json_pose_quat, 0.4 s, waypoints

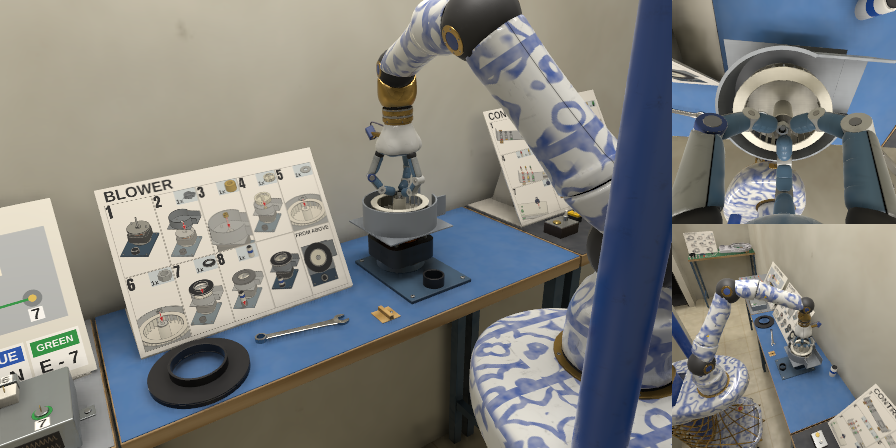R 541 93 988, 0 -1 -100, -26 -96 1, 17, tips 0 -17 132, 14 8 132, -14 9 132. Base. Camera -359 518 1351, 88 -28 -39, -33 -94 -7
{"arm": {"position": [0.541, 0.093, 0.988], "rotation": [0.004, 0.991, -0.134, -0.001], "gripper": 0.017, "thumb": [0.000, -0.017, 0.132], "index": [0.014, 0.008, 0.132], "middle": [-0.014, 0.009, 0.132]}, "base": [0.000, 0.000, 0.000]}

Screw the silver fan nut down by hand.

{"arm": {"position": [0.540, 0.093, 0.987], "rotation": [0.003, 0.884, -0.468, 0.001], "gripper": 0.009, "thumb": [0.000, -0.012, 0.132], "index": [0.010, 0.006, 0.132], "middle": [-0.010, 0.006, 0.132]}}
